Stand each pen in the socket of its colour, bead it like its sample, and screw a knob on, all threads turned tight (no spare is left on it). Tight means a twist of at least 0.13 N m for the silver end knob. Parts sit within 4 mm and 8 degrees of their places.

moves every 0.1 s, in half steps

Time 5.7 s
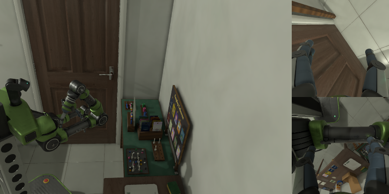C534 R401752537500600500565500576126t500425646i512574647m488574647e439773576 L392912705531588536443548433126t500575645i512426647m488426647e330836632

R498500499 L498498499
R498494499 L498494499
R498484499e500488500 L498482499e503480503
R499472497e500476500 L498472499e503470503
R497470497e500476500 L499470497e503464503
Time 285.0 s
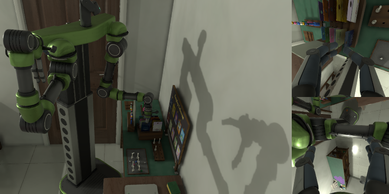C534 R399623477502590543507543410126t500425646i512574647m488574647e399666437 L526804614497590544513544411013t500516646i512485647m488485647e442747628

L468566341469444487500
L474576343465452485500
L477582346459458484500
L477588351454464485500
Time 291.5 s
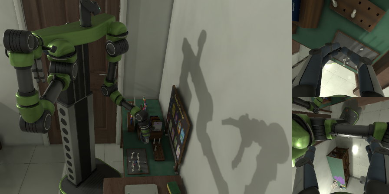C534 R399623477502590543507543410126t500425646i512574647m488574647e399666437 L527822578503597522546519413005t500511646i512491646m488488647e450748633

L557412642561538509500
L540414650557538514500
L529414656553538518500
L513420662546542524500
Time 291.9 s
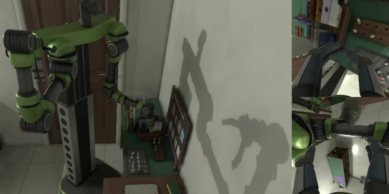C534 R399623477502590543507543410126t500425646i512574647m488574647e399666437 L535809601506586550527547416005t500511646i512491646m488488647e451748629

L501428666541544531500
L489442672533552536500
L484458674525558539500
L484480674518564540500
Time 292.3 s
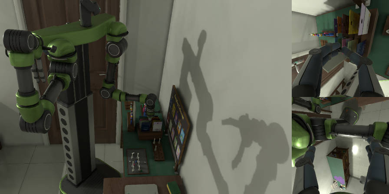C534 R399623477502590543507543410126t500425646i512574647m488574647e399666437 L534798628507576564496565424005t500511646i512491646m488488647e448748626

L487502671509568539500
L500522668503572538500
L511540666498574536500
L521552668495574537500
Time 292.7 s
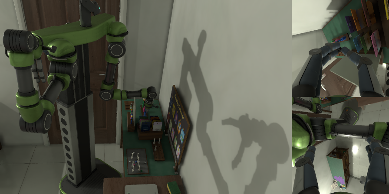C534 R399623477502590543507543410126t500425646i512574647m488574647e399666437 L534799654516576562456562435005t500511646i512491646m488488647e448748620

L526558672493572536500
L525558676488570538500
L517556677484566541500
L504546683477562543500
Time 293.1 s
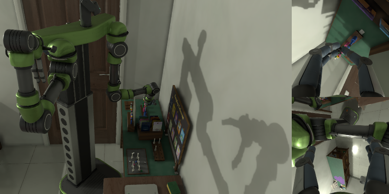C534 R399623477502590543507543410126t500425646i512574647m488574647e399666437 L538808680522583551424547456005t500511646i512491646m488488647e463750622

L491536683470558544500
L473520684462556543500
L460504679454552541500
L445488668448546539500
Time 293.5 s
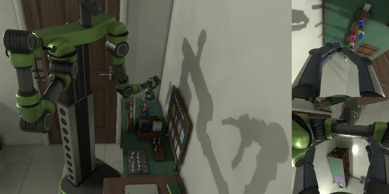C534 R399623478502590543507543410126t500425646i512574647m488574647e399666437 L536813707514595528405521476005t500511646i512491646m488488647e482747638

L439478652446538535500
L447488623457526525500
L463502591471516516500
L480510552
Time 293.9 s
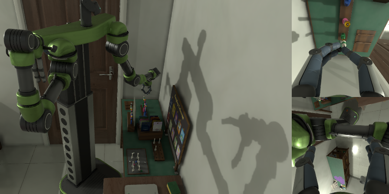C534 R400623478502590543507543410126t500425646i512574647m488574647e399666437 L528811728502600502401502490005t500511646i512491646m488488647e494736661

hold
L496502509
hold
hold
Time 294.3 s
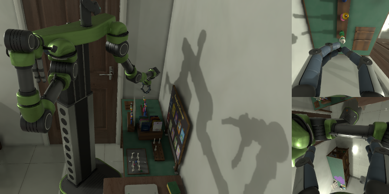C534 R400623478502590543507543410126t500425646i512574647m488574647e399666437 L527812731500600500400500491005t500511646i512491646m488488647e495733665

hold
hold
hold
L498502499
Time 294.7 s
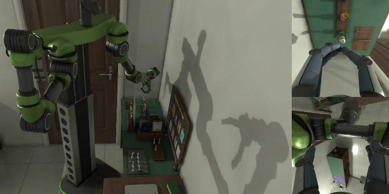C534 R399623478502590543507543410126t500425646i512574647m488574647e399666437 L527812731500600500400500491005t500511646i512491646m488488647e495733665

hold
hold
L497500501
hold
hold
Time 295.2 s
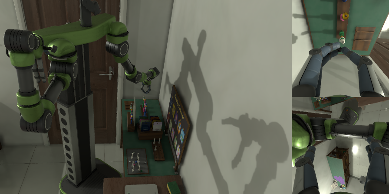C534 R400623478502590543507543410126t500425646i512574647m488574647e399666437 L527813731500600500400500491005t500511646i512491646m488488647e495733665

L487506494
L481512489
L480514487
L488512493
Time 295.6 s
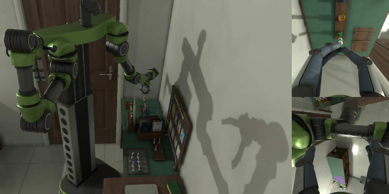C534 R400623478502590543507543410126t500425646i512574647m488574647e399666437 L524814729500600500400500491005t500511646i512491646m488488647e494735664

L493512497
L497514501
L497516501
L499518502
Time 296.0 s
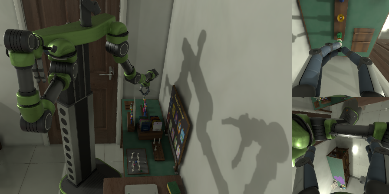C534 R400623478502590543507543410126t500425646i512574647m488574647e399666437 L524816729500600500400500491005t500511646i512491646m488488647e494735664

L498522499
L499524497
L499518497
hold
